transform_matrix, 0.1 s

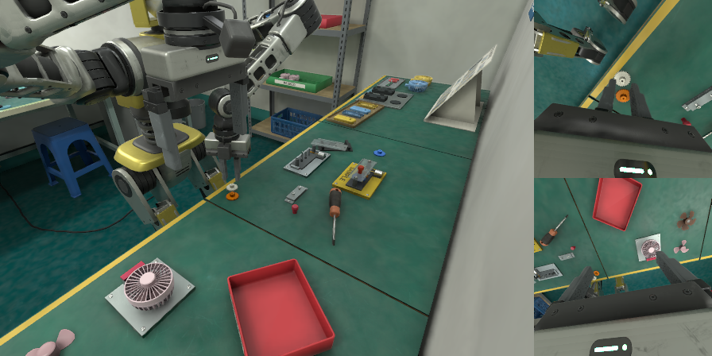R 453 -274 314, 0 0 -100, -7 -100 0, 110. L 254 -23 44, 0 0 -100, 91 41 0, 25. Base. Camera 709 -515 485, -46 68 -56, 83 55 -1
right matrix: 0.998 -0.069 0.000 0.453 -0.069 -0.998 0.001 -0.274 0.000 -0.001 -1.000 0.314; gripper: 0.110
left matrix: -0.413 0.911 0.000 0.254 0.911 0.413 -0.001 -0.023 -0.001 0.000 -1.000 0.044; gripper: 0.025
base: 0.000 0.000 0.000

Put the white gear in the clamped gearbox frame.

right matrix: 0.998 -0.069 0.001 0.453 -0.069 -0.998 0.001 -0.273 0.001 -0.001 -1.000 0.314
left matrix: -0.450 0.893 0.001 0.253 0.893 0.450 0.001 -0.023 0.001 0.001 -1.000 0.043
